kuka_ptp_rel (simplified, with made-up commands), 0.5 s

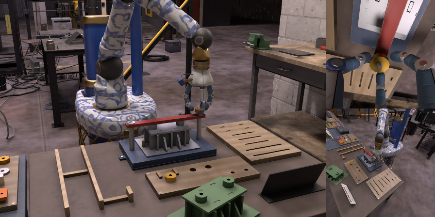R joints -16 19 26 109 -10 54 -119, 390 257 973, 0 0 -100, -97 25 0, 41, tips 0 -28 147, 25 14 146, -25 14 146. Torso joints 519. Base. Camera 1465 -283 1388, -89 33 -33, 35 94 0

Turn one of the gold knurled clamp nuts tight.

PTP_REL {A1 5.75, A2 1.30, A3 7.18, A4 -0.05, A5 -3.57, A6 0.68, A7 -33.22}
GRIP(32.6)
SET_thumb({thumb_x 0.0, thumb_y 1.4, thumb_z -0.5})
SET_index({index_x -6.2, index_y -3.8, index_z 0.1})
SET_middle({middle_x 4.3, middle_y -2.9, middle_z 0.2})
